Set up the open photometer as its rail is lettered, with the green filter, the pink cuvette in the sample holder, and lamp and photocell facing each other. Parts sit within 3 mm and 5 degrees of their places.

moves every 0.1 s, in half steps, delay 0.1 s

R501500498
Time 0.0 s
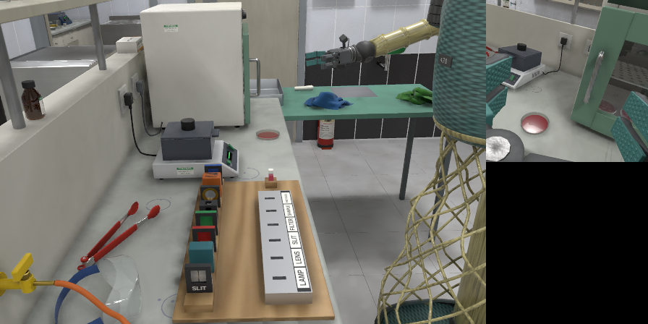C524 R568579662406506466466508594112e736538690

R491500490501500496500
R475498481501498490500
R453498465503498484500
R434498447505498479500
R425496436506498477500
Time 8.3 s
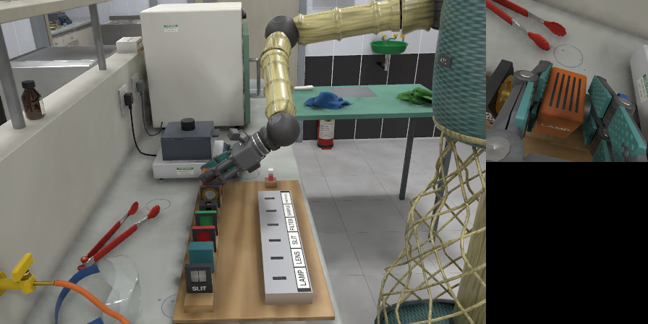C524 R477621503416555500500500600044e533547615

R529420483
R540422463
R543442437
R542468415
R540492404
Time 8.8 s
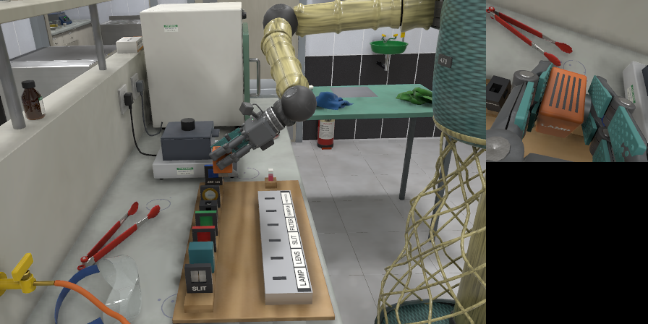C524 R486603493416555500500500600044e532538611

R537506400
R535512400
R535512400
R535512400
R535512400
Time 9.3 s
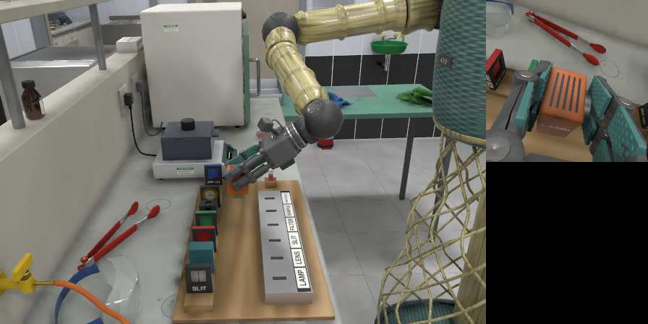C524 R496606466416555500500500600044e530542584

R534512402
R536512402
R535512404
R536512402
R536512402
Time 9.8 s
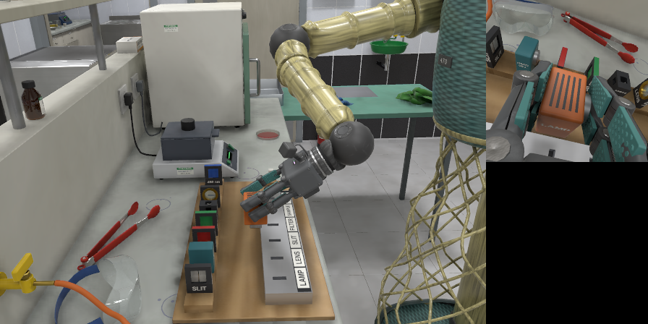C524 R505609439416555500500500600044e534548557

R535514404
R536518409
R532520420
R522526448
R512528477
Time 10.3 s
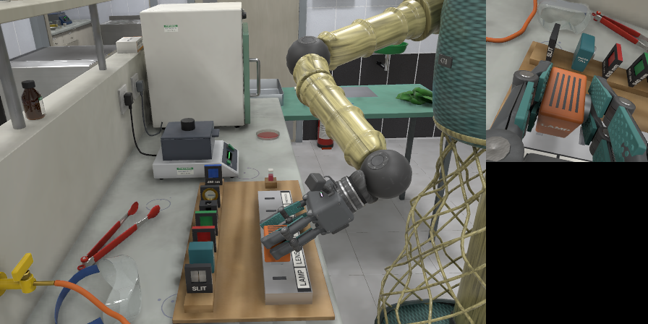C524 R514614415416555500500500600044e543553532

R504518495
hold
hold
hold
hold
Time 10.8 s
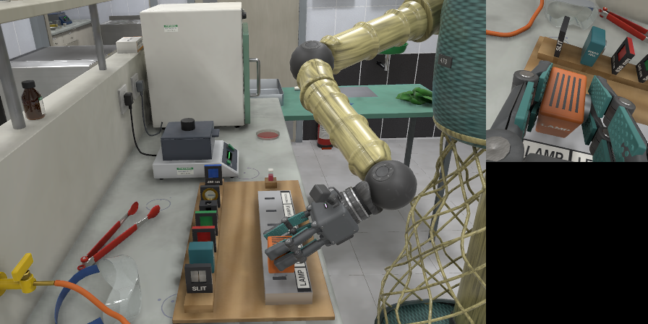C524 R515617414416555500500500600044e545556529

hold
R499498504
hold
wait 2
R500502500
R500506500
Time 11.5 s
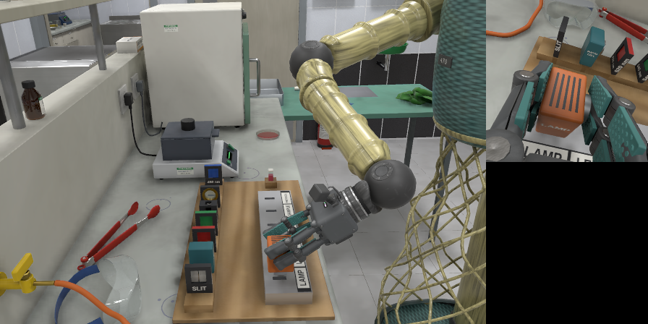C524 R515617414416555500500500600044e545556529

R500508500
R500510500
R500510500
R500510500
R500510500
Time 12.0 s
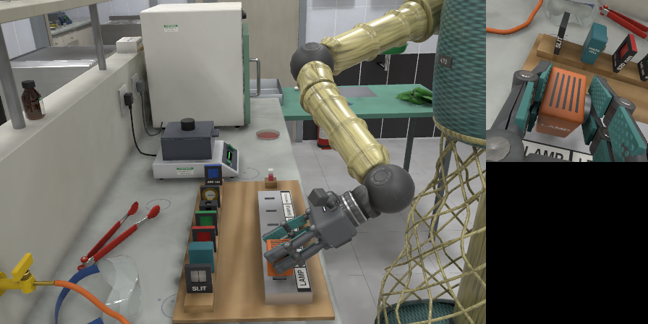C524 R514620414416555500500500600044e546557529

R500512500
R500510500
R502510501
R501510503
R499508502
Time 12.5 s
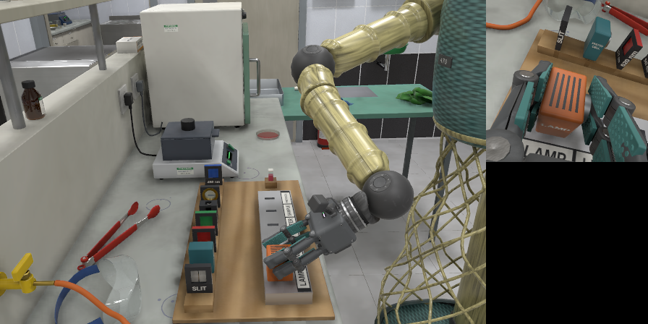C524 R514623414416555500500500600044e546559529

R500504500
hold
hold
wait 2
R500500500500500500515
hold
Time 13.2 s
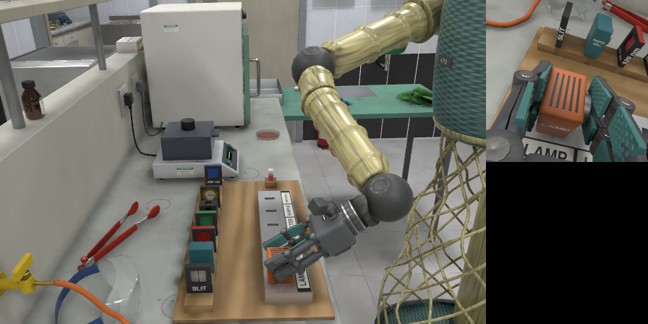C524 R514624414416555500500500600044e546559529

hold
hold
hold
hold
R496482501
R489460501
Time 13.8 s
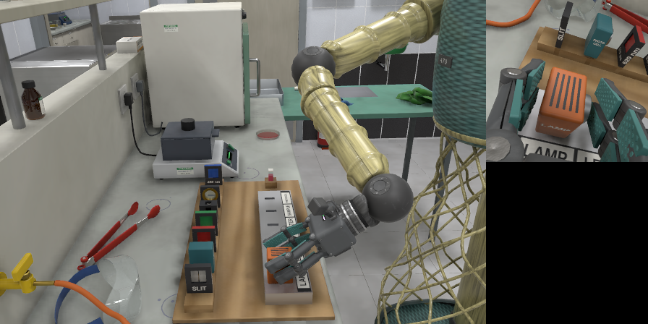C524 R514624414416555500500500600059e546559529

R480436504
R471422511
R462424531
R458438555
R457462574
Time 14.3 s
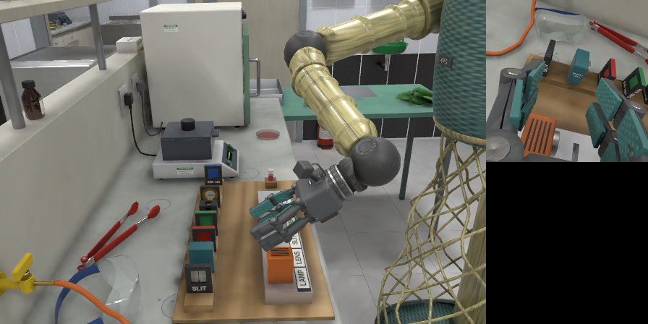C524 R507606419416555500500500600059e542550534

R461488588
R465506594
R469512595
R469516597
R469516595
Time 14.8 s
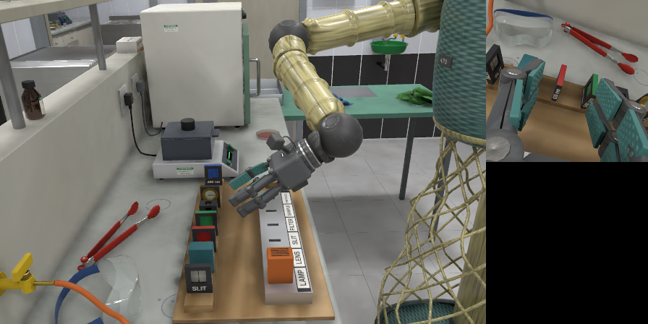C524 R497604443416555499499500600059e533545557

R469516595
R469514595
R469514595
R469514595
R470514591
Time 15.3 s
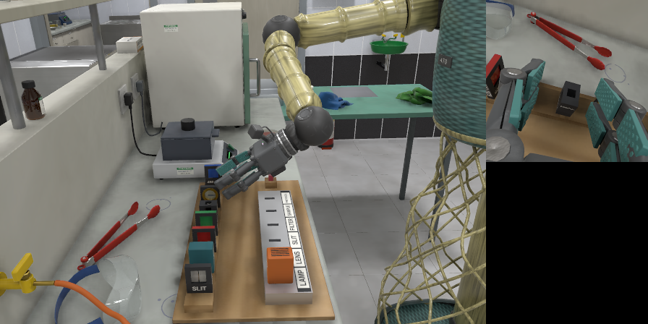C524 R488609469416555499499500600059e530544583

R474512582
R479510560
R486506540
R493502519
hold
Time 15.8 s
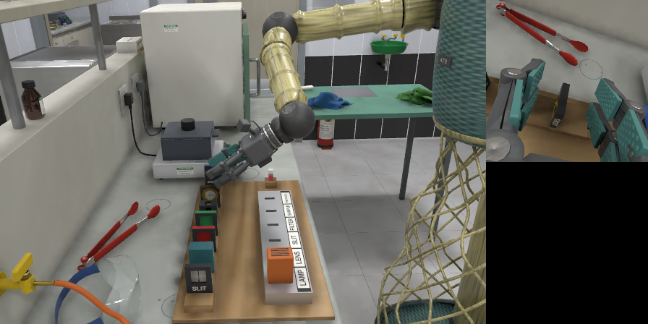C524 R483611487416555500500500600059e530543601

hold
hold
hold
R501500498
R501500496
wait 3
R493518502500500500466
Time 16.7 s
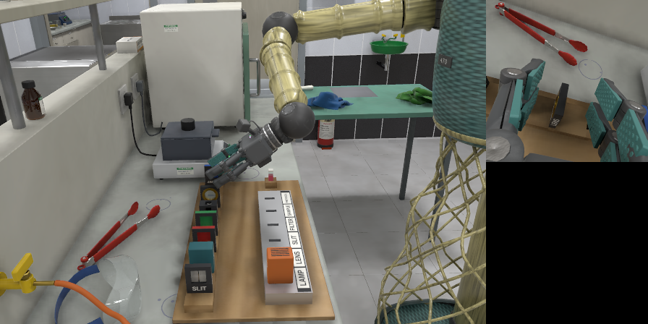C524 R483611486416555500500500600059e531543601

R485538501
R478554501
R477560500
R481548500
R487528500
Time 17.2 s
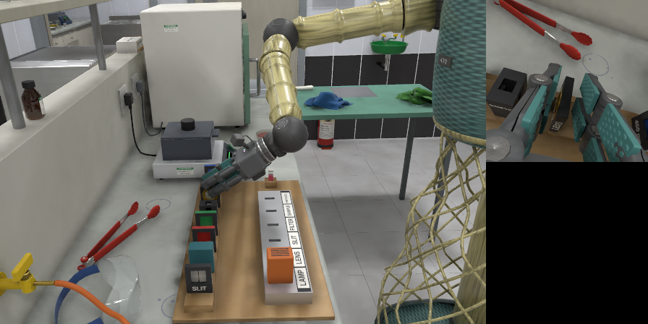C524 R478622487416555500500500600025e531549599

R496514501
hold
hold
R500500500500500500482
hold
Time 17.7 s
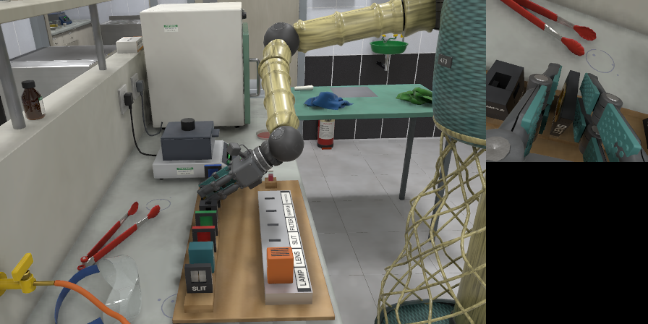C524 R477626487416555500500500600025e531551599

hold
R500498500
hold
R500498500500500500496
hold
hold
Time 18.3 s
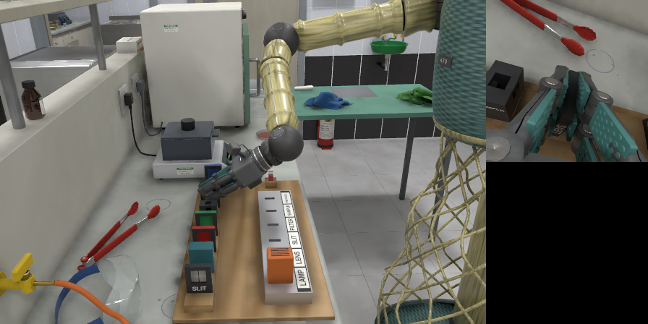C524 R476626487416555500500500600010e531551599

R500482500
R503464499
R510446497
R520436490
R535436468e495476483
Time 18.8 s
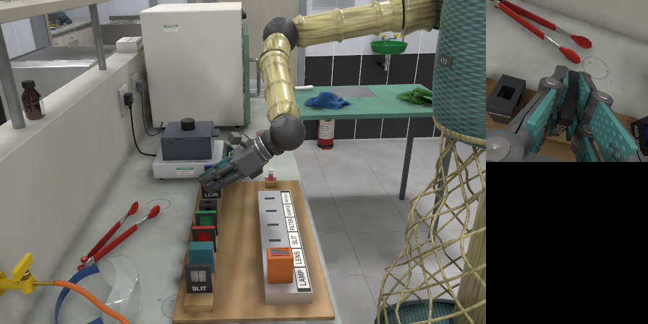C524 R478617486416555500500500600010e531547600

R552448442
R557470420
R557492410
R555504407
R555508407
